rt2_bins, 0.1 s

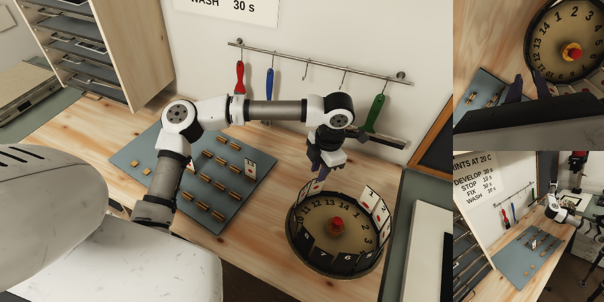R 657 -321 203, 0 0 -100, -82 -58 0, 26. Base. Camera 119 -261 844, 63 25 -74, 31 -95 -5

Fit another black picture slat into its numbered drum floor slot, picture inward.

0 130 137 134 128 126 120 195 128 128 128
